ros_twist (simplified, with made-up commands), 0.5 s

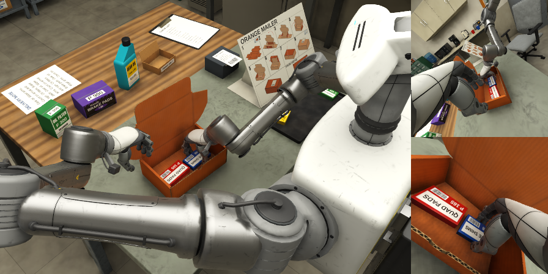R 595 -140 20, 0 0 -100, 100 -1 0, 50, tips 13 16 134, 26 83 135, 7 83 135, -11 47 60. L 563 122 267, 2 -17 -99, -10 98 -17, 44, tips 14 -21 134, 25 -81 135, 6 -81 135, -11 -81 131. Base. Camera -33 510 1087, 46 -51 -73, -75 -66 -1

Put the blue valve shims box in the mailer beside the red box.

right_twist: {linear: {x: 0.000, y: 0.000, z: 0.000}, angular: {x: 0.00, y: 0.00, z: 0.00}}
right_gripper: {position: 0.071}
right_thumb: {thumb_x: -0.001, thumb_y: -0.058, thumb_z: 0.006}
right_index: {index_x: 0.002, index_y: 0.042, index_z: 0.002}
right_middle: {middle_x: 0.002, middle_y: 0.044, middle_z: 0.005}
right_ring: {ring_x: 0.000, ring_y: -0.004, ring_z: 0.010}
left_twist: {linear: {x: 0.000, y: 0.000, z: 0.000}, angular: {x: 0.00, y: 0.00, z: 0.00}}
left_gripper: {position: 0.045}
left_thumb: {thumb_x: 0.000, thumb_y: 0.000, thumb_z: 0.000}
left_index: {index_x: 0.000, index_y: 0.000, index_z: 0.000}
left_middle: {middle_x: 0.000, middle_y: 0.000, middle_z: 0.000}
left_ring: {ring_x: 0.000, ring_y: 0.000, ring_z: 0.000}
cmd_vel: {linear: {x: 0.000, y: 0.000}, angular: {z: 0.000}}
